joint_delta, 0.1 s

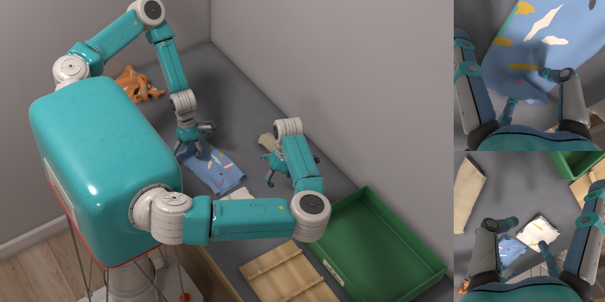R joints 76 49 -71 101 -94 86 66, 457 -175 150, 0 1 -100, -100 -1 0, 50, tips 0 -32 123, 96 0 109, 0 32 123, -95 0 110. L joints 94 43 -123 118 -110 35 17, 350 159 17, 2 -15 -99, 13 -98 15, 42, tips 0 28 123, 96 0 109, 0 -28 123, -96 0 108. Torso joints 434. Base. Camera -270 -937 1484, 37 53 -76, 83 -55 2

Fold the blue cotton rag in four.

R500500500498501500499501t500500500i500500500m500500499r498500498 L501469499479529520495501t500500500i501500499m500499502r500500500 B500500500
